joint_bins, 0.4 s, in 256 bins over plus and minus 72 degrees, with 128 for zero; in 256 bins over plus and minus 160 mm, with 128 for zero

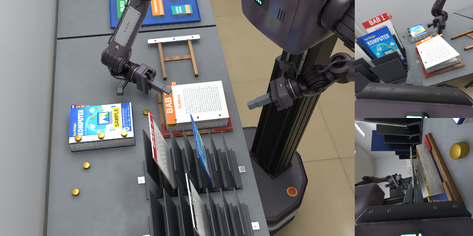R joints 52 31 -123 40 -54 97 -108, 327 -202 81, -38 92 -8, -7 -12 -99, 3. L joints -55 44 -51 130 37 2 150, 183 55 173, 75 -43 -51, -63 -69 -36, 0. Torso joints 878. Base. Camera 852 582 1252, -34 -47 -82, -81 58 0

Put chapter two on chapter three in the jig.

128 129 131 129 125 122 132 0 128 128 128 128 128 128 128 0 128 128 128 128
